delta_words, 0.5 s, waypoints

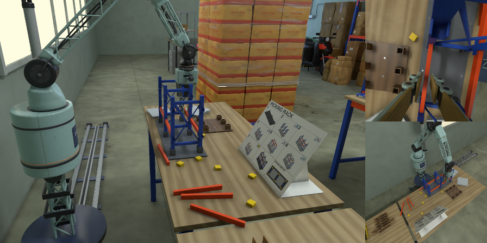R 26 529 1544, 0 100 0, -98 0 -21, 24. Base. Camera 658, 0 37 93, 100 -1 0

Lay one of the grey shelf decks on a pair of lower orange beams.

R right 3 up 20 away 3 tipaway 0 open 1 B500501500
